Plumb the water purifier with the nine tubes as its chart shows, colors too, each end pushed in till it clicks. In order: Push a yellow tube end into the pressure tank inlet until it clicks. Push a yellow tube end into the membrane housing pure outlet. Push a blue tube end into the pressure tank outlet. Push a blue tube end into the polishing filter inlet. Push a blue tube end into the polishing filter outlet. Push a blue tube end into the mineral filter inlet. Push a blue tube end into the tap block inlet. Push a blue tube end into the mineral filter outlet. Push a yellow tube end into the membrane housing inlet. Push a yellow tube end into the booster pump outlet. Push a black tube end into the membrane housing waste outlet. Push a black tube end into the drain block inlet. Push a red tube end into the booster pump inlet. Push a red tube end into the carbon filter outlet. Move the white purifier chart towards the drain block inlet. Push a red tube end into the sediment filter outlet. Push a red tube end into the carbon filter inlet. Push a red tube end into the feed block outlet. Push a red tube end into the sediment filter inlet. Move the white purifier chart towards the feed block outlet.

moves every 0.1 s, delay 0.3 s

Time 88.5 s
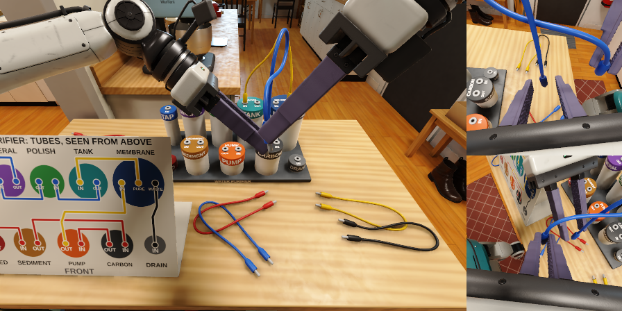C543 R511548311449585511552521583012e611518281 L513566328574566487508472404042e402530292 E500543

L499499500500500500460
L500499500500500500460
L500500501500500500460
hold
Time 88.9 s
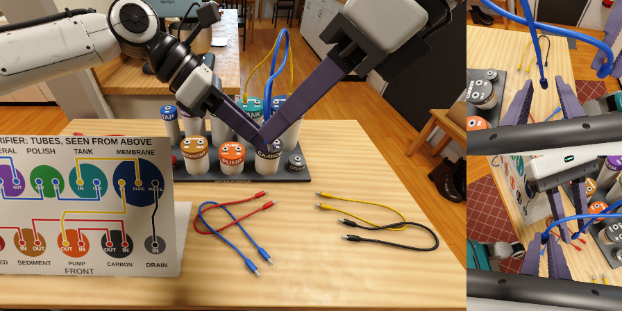C543 R511548311449585511552521583012e611518281 L514566328574566487508472404042e403531293 E500543

L500500500
L500500499500500500479
hold
hold
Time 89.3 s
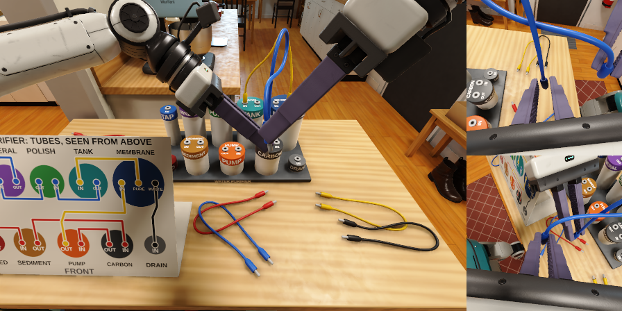C543 R511548311449585511552521583012e611518281 L514566328574566487508472404013e403531293 E500543

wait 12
R501503509501501500500 L497500510501498500500
R502506519502503501500 L493501523502496500500
R503509533503505502500 L488503538503493500500e501499500
R504512545505507502500e498507504 L484504549505489501500
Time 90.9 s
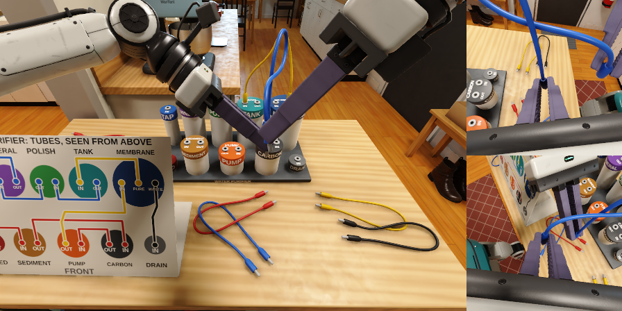C543 R511548311449585511553521583012e611518281 L514566328574566488508473404012e403531293 E500543

R504514550506508502500e497506505 L482503555506488501500
R505515552507508502500e496508506 L481504557505488502500
R505515553507508502500e495509507 L480505558505487502500
R505514553507509502500e494510508 L480504557506487502500
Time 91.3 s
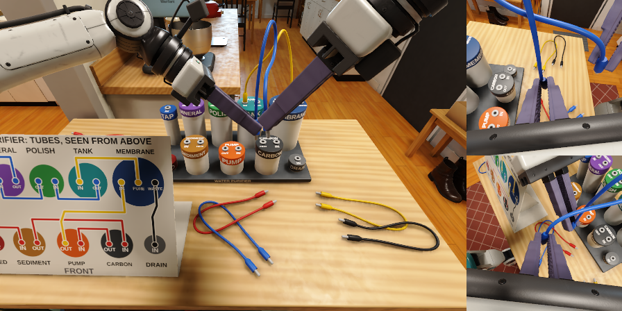C543 R512551324448584518558519580012e610520282 L509567343575567498518477404012e404530293 E500543

R505514553507508502500e492509509 L480504557506487502500
R506514553507508502500e490509510 L480505557505487503500
R506514554507508501500e488509511 L481505555505487503500
R506514553507508501500e487510511 L484506552506487503500
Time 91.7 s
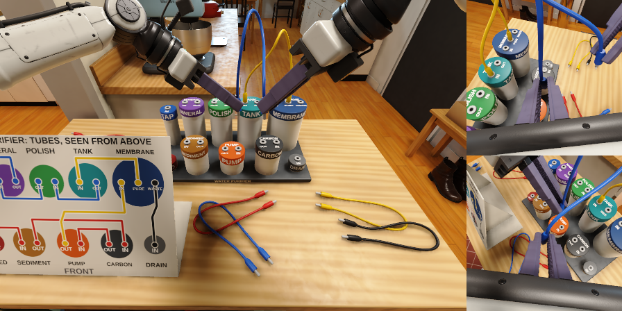C543 R513558347449580531566513574012e607524286 L500569368571568517536485408012e409530295 E500543

R505514552508508501500e485510512 L492509542505487503500
R505514552508508501500e483509512 L501512530504488503500
R505514550507508501500e481510512 L505511518504491503500
R503514546507508501500e480511512 L506508509503494502500
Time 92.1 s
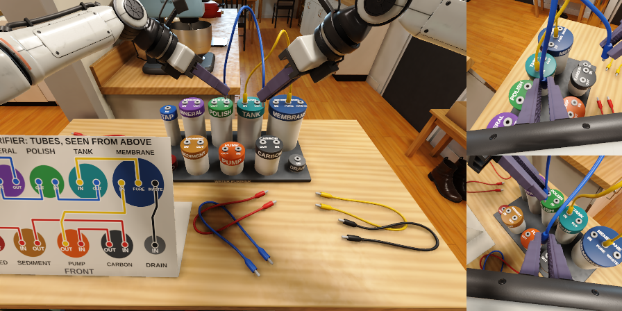C543 R516565374452575546575508566012e600530292 L491572394563569536555494417012e423531300 E500543

R499513537508508501500e483509510 L503503504
R496513527507507500500e486506507 L501500501500499500500
R496510517505505500500
R496506509504504501500 L501500499
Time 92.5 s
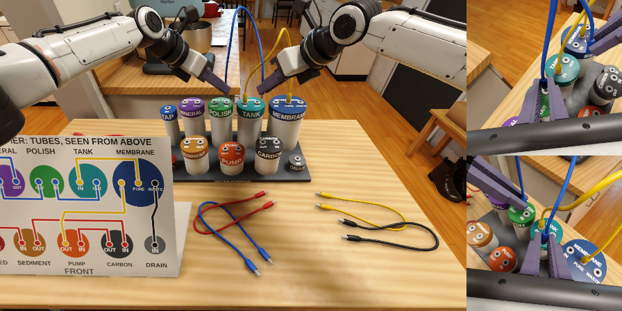C543 R517571393457570556581503559012e593533296 L492576401556569546564499423012e425532301 E500543

R498503504
hold
hold
hold
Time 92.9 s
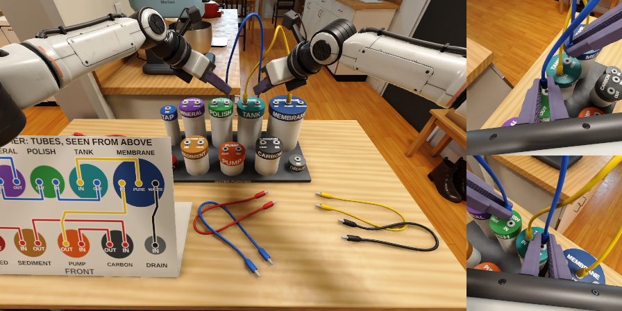C543 R516576401461565565586499552012e589536298 L493576401555569547565499424012e426532301 E500543

hold
hold
L499503500
L499506501
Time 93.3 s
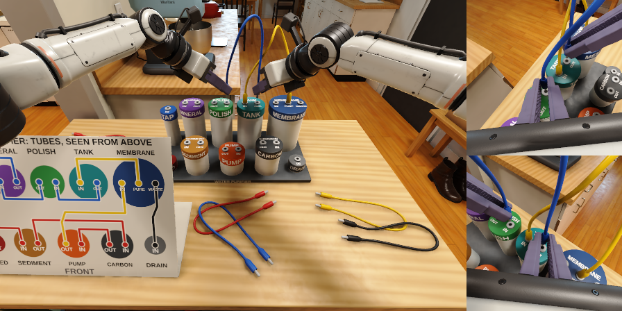C543 R515576401461565566586499551012e589536298 L493576401555569547565499424012e426532301 E500543

L499508501
L500509500
R501502500 L500510500
R502505499 L500512500
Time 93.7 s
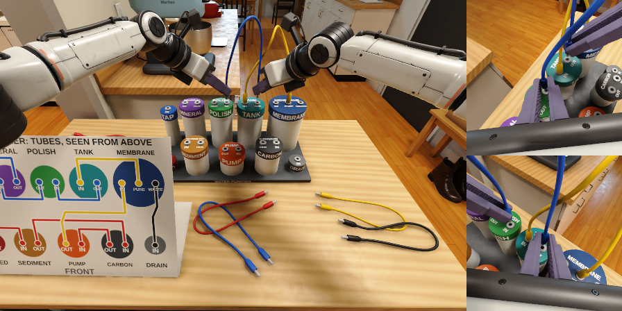C543 R516576401461565566586499551012e589536298 L492578401555569546565499424012e426533301 E500543

R501508499 L499514500
R500510501 L500519501
R499512501 L500521501
R500514501 L500525501
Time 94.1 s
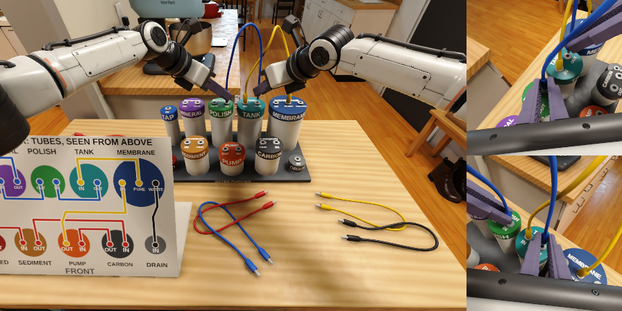C543 R516578401461565566586499551012e589536299 L492581402555569547565499424012e425535301 E500543

R500516502 L499522501
R501522501498500499500 L499520501
R500524501 L499512501
R501526501 L500503501
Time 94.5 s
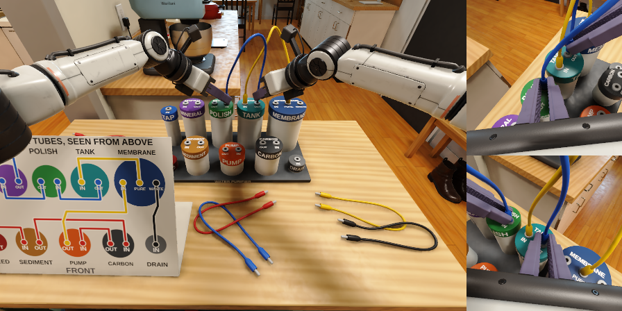C543 R516581402461563567586499551012e589539299 L492584402557567548565500424012e424537302 E500543

R501525500 L500501501
R502520499
R502512500
R501503500e495492502 Le500499499
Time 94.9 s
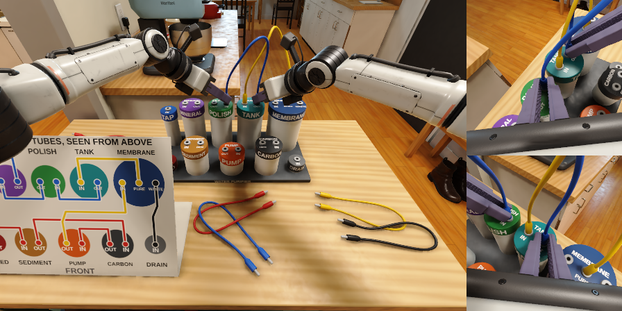C543 R516583402460562568586499551013e590541299 L492583402555569547565500424012e425537302 E500543

R501501500
hold
R501501499
hold
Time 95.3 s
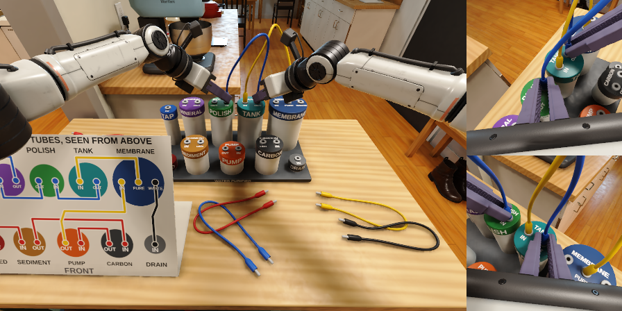C543 R516582402461564566586499551012e590538298 L492582401556569547565499424012e425535301 E500543

R501501499499500499512 L499501500500499501512
hold
hold
hold
hold
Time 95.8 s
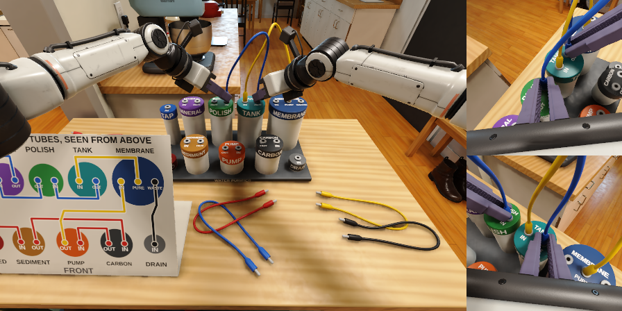C543 R516582401461564566586499551012e589538298 L492582401555569547565499424012e425535301 E500543

hold
hold
R502499497 L498498498
R504497494 L494497495
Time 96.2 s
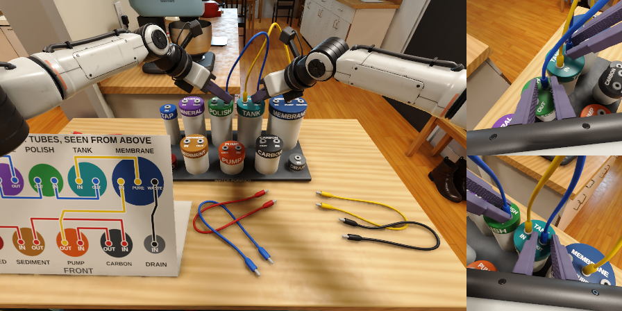C543 R516583401462565566586499551024e589538298 L492583401555569547565500424024e425535301 E500543

R506494489 L489494491
R507493484 L487490486500501500500
R508494476496500498500 L486484478500503500500
R505497467492501496500 L487480468500505500500e464484486
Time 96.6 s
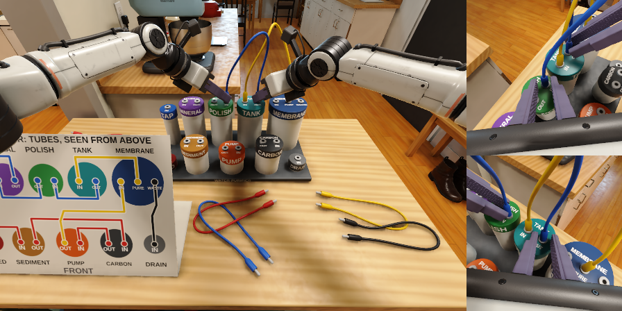C543 R517582400462565566586499551024e590537298 L491582400554570547565500424024e422534300 E500543

R499506457486502493500 L491477458500508500500e463484483
R495515449481502489500 L496477449499511500500e465485480
R492520445478502488500 L498477446499512500500
R491521443476502488510 L498476445499513500500
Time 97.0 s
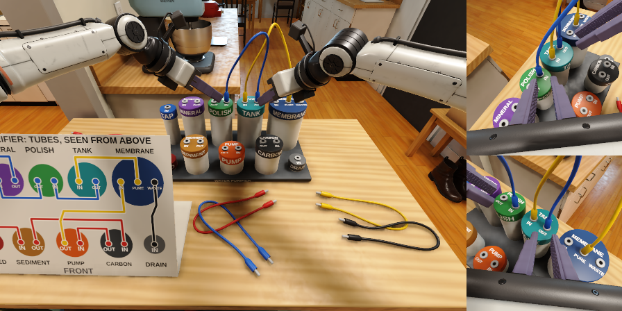C543 R520580389464570562586499551024e597534294 L485576391556569545563500422024e409530295 E500543

R492521442476502488500e476490510 L498476445499513500500
R492521442476502488500e474492510 L498477445499513500500
R492519441476502488500e471497511 L498477445499513500500
R491518441475502488500e470500510 L498478445499513500500
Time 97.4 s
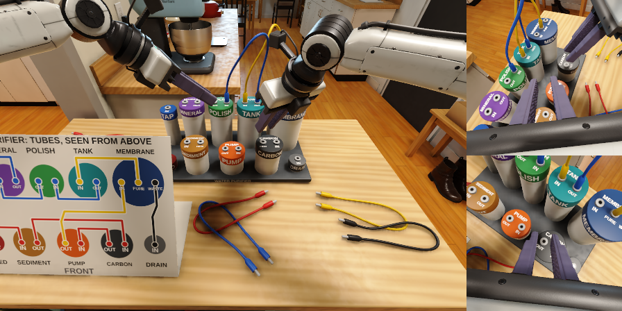C543 R518587366480590539588499548024e592529296 L484565368563569536549500413024e394525286 E500543

R491518441475502488500 L497487445499513501500
R491517441476502489500 L495497445499513500500e481503479
R491516442476502489500 L493508446499513500500e480508478
R491516443476502489500 L492515449500512500500e481512478
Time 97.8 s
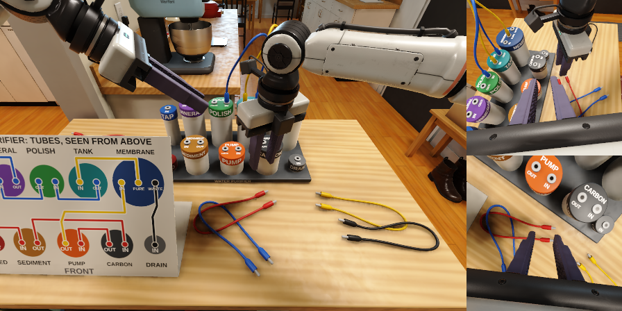C543 R515596341498600505589499545034e581527300 L483556344568569524532500405024e384522276 E500543

R492515445476502489500 L493515460500509500500e486510482
R493515449476503490500 L496511473499507500500
R495519461476503491500e470526502 L499506487
R498521474478502491500e467525500
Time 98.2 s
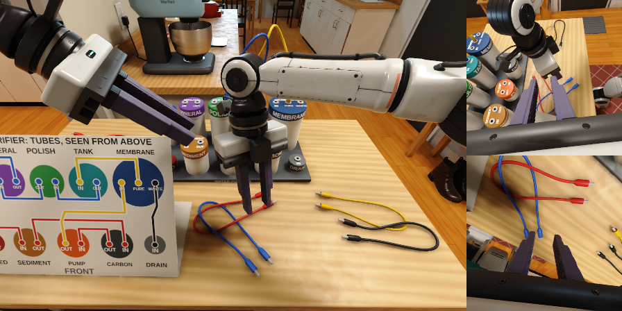C543 R511603315515594470591499542034e568532303 L480558320571570512515501401024e375526266 E500543

R499518487483501493500e472520497
R500513495489501496500e477514498
R500506499495501498500 L500499499
hold
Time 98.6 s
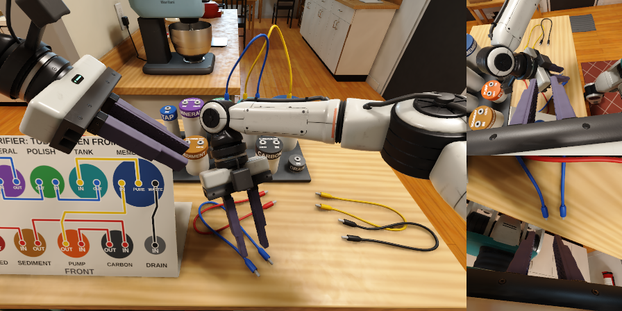C543 R509611297527574438592499539034e555543304 L479561313571570507509501400024e373528263 E500543

hold
R500500500
R500501500500499500500
R500508501500497501500
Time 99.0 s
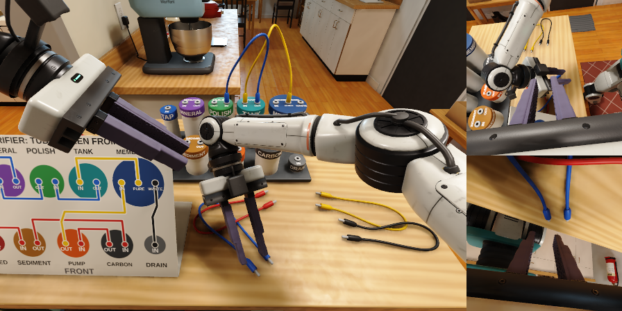C543 R509615296529566431593500538034e549547303 L479561313571570507509500400024e373528263 E500543

R500515502501495501500
R499521502501495500500
R499524502501496500500
R500521501
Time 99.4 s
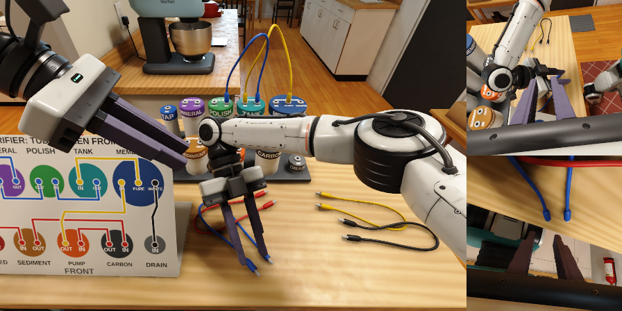C543 R509616296530566431592500540034e548548303 L479561313571570507509500400024e373528263 E500543

R500515501
R500508500500499501500
hold
hold
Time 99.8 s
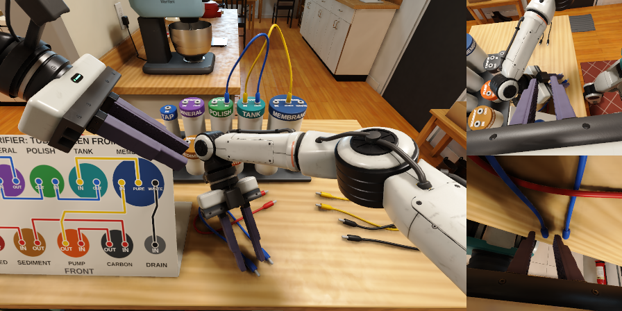C543 R509626297534567434589500545034e543554301 L479561313571570507509500400024e373528263 E500543

R500501500501500500465
hold
hold
hold
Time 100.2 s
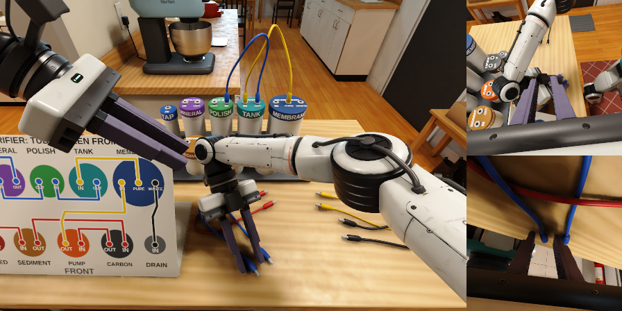C543 R509627297534567434589500546035e543555301 L479561313571570507509500400024e373528263 E500543

hold
R500501500
hold
hold
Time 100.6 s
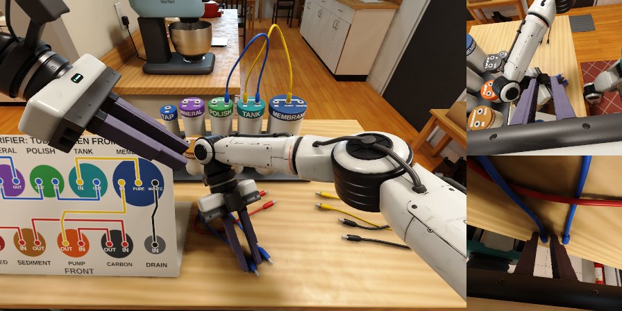C543 R509627297534567434589500546014e543554301 L479561313571570507509500400024e373528263 E500543

R500495500 L500500501500500500532
R501488500 L499500501500501500500
R502476497e510482505
R504465493e515470506 L499499500
